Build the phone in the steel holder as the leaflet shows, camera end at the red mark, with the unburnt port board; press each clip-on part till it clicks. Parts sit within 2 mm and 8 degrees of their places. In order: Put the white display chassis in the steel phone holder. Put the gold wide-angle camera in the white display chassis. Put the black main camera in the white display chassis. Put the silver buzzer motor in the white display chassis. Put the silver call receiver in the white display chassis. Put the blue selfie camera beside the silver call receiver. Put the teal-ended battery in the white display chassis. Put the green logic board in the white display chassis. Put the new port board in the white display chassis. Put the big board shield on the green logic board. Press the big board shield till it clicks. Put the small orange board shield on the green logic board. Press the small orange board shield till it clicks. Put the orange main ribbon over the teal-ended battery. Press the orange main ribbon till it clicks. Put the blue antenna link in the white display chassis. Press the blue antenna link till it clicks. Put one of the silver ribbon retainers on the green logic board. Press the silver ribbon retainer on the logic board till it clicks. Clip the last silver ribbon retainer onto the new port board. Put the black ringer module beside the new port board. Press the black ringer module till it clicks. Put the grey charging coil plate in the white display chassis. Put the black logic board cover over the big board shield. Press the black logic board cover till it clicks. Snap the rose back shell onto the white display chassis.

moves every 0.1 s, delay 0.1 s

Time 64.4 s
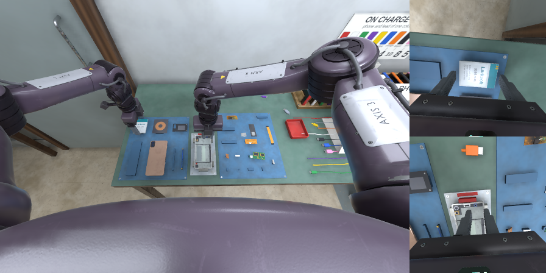C561 R505652337500600500600500501024e563546310 L424658355500600500499500600089e399554294 E500560

L501503499
L500502498
hold
hold
L501499499500500500482
hold
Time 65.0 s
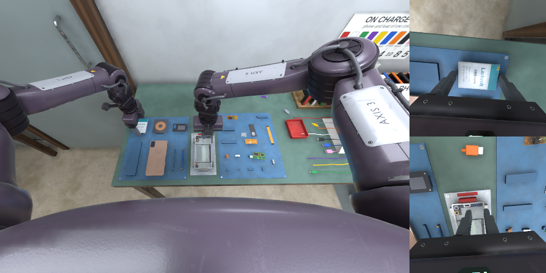C561 R505652337500600500600500501024e563546310 L425659355500600500499500600089e400555294 E500560

hold
hold
hold
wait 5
L501498498
hold
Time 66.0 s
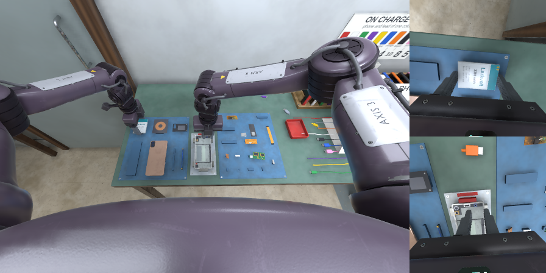C561 R505652337500600500600500501024e563546310 L425659355500600500499500600080e400555294 E500560

L501498499
hold
hold
R506498497501501501526e503496500 L501494499e503501503
R514496495501502501500 L503490498e501496501
R526495492501503500500 L511486493e499493500
